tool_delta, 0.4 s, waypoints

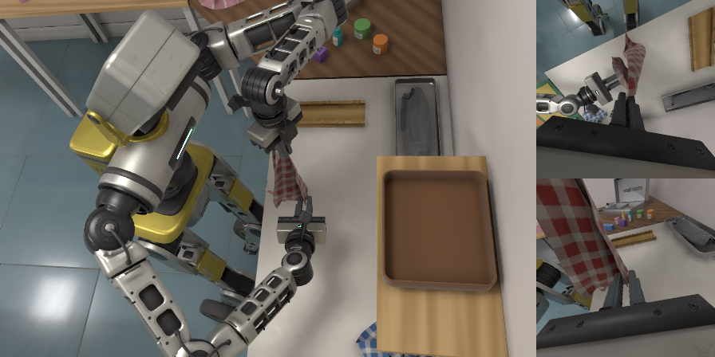R -100 1093 499, 7 37 93, 100 0 -8, 11. L -120 891 532, 6 100 -8, 66 2 75, 3. Base. Camera 1222, -15 88 46, 98 17 0

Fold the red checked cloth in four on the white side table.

R500501502500500500499 L500500500500500500502
